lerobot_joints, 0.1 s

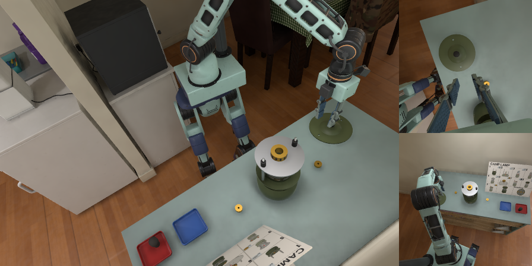R joints -29 31 7 96 -6 54 -61, 454 291 998, 0 -1 -100, 98 18 0, 38. Torso joints 394. Base. Camera 878 -192 1706, -63 7 -77, 34 92 -20
{"j1.pos": -29.3, "j2.pos": 31.1, "j3.pos": 7.4, "j4.pos": 95.8, "j5.pos": -5.7, "j6.pos": 53.7, "j7.pos": -61.2, "grip.pos": 28, "t1.pos": 393.9, "forward.pos": 0.0, "left.pos": 0.0, "turn_left.pos": 0.0}

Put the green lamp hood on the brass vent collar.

{"j1.pos": -33.6, "j2.pos": 35.2, "j3.pos": 7.7, "j4.pos": 95.0, "j5.pos": -6.5, "j6.pos": 50.2, "j7.pos": -56.3, "grip.pos": 28, "t1.pos": 393.9, "forward.pos": -0.1, "left.pos": 0.2, "turn_left.pos": 0.0}
